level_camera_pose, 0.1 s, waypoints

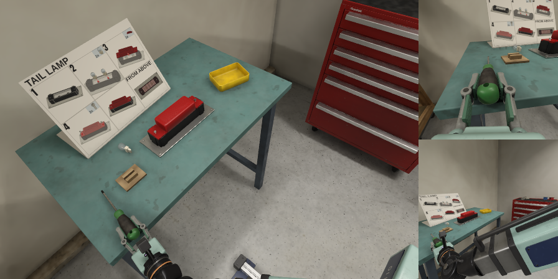R -269 711 276, -67 7 74, 74 1 67, 32. Base. Camera 733, -5 78 62, 100 7 0
R433678319433507574574501567032 B500500500

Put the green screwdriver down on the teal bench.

R433679319433507574574501567018
